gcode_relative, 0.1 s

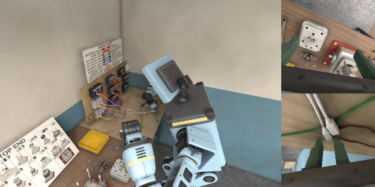R 271 -363 20, -45 -26 -85, 51 -86 -1, 22. L 340 336 229, 0 0 -100, -1 100 0, 110. Base. Camera 229 747 870, 15 -84 -52, -98 -20 4

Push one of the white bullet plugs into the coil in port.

T1 G91 G1 X0.7 Y0.6 Z-0.1 A-0.4 B0.7 C0.0 S21.6
